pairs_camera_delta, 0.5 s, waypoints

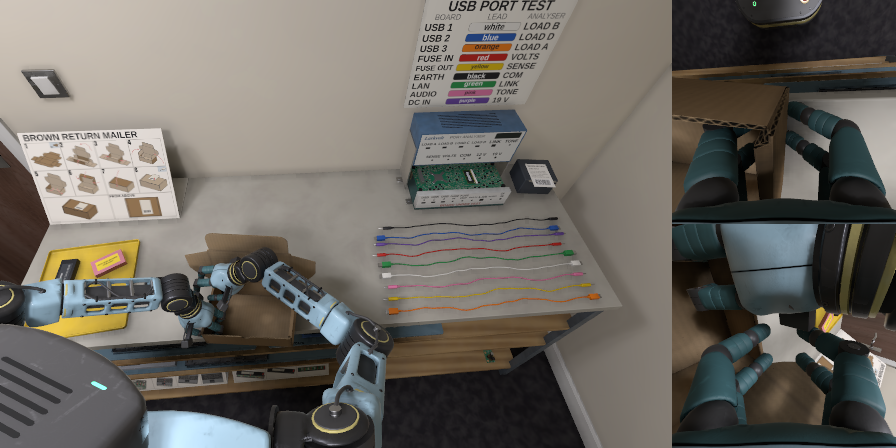R -344 170 962, -75 34 56, -65 -50 -57, 26, tips 19 -21 131, 19 21 131, -19 21 131, -19 -21 131. L -347 287 996, 8 60 80, -100 5 6, 6, tips 18 9 127, 19 -13 128, -19 -14 129, -19 7 127. Base. Camera 1849, 3 -60 -80

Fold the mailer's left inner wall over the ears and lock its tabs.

R: position x=-12 y=+3 z=+4 rotation rx=+0.4 ry=-1.4 rz=+1.5 grip=+1 thumb thumb_x=+0 thumb_y=+0 thumb_z=+0 index index_x=+0 index_y=+0 index_z=+1 middle middle_x=+0 middle_y=+0 middle_z=+1 ring ring_x=+0 ring_y=-1 ring_z=+0 | L: position x=+0 y=+1 z=+1 grip=-6 thumb thumb_x=+0 thumb_y=-7 thumb_z=-3 index index_x=+0 index_y=+19 index_z=-10 middle middle_x=+0 middle_y=+21 middle_z=-10 ring ring_x=+0 ring_y=-15 ring_z=-8 | base forward=+0 left=+0 turn_left=+0.0
